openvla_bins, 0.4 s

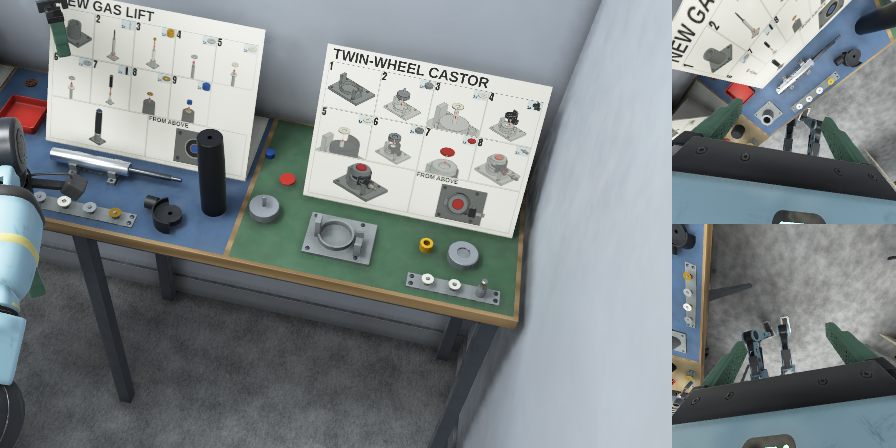R -423 43 1080, -8 63 77, 38 73 -56, 110. L -478 -335 1342, -8 64 77, 38 73 -57, 110. Base. Camera 1175, 8 -63 -77

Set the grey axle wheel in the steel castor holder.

128 128 128 128 128 128 255 128 128 128 128 128 128 255 141 95 148
